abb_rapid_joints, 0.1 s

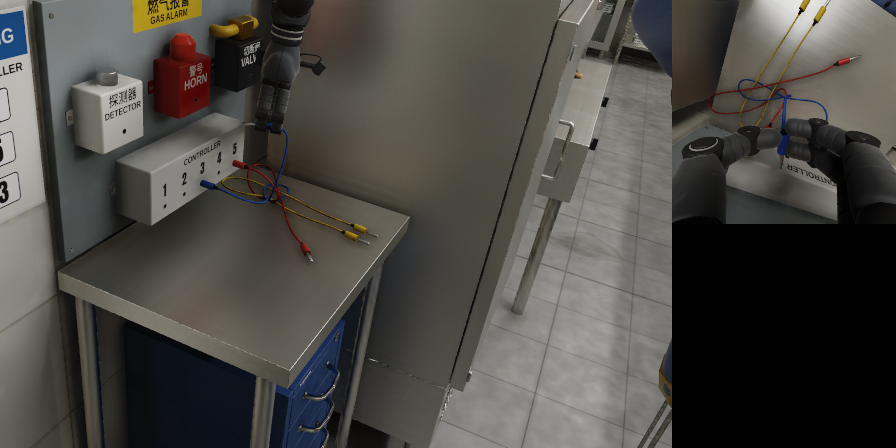R joints 33 130 -87 95 -36 26 23, 96 -1035 197, 6 -6 -100, 66 75 -1, 4, tips 0 -15 159, 15 10 160, -15 13 161. Torso joints 778. Base. Camera 818 -37 701, -60 -63 -50, -77 62 13
MoveAbsJ [33.2,129.6,-87.0,94.5,-36.4,26.3,22.9], vmax, fine, tool0;
g_MoveTo 3.8;
Set_thumb [0.0,-14.6,159.0];
Set_index [15.2,9.9,159.8];
Set_middle [-15.2,13.5,160.9];
Set_torso [778.1];
Set_base [0.0,0.0,0.0];

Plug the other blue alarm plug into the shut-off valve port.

MoveAbsJ [35.1,130.3,-87.7,90.1,-40.1,29.2,31.2], vmax, fine, tool0;
g_MoveTo 0.0;
Set_thumb [0.0,-0.2,149.5];
Set_index [15.2,-1.1,152.8];
Set_middle [-15.2,-1.5,152.9];
Set_base [0.0,0.1,0.0];
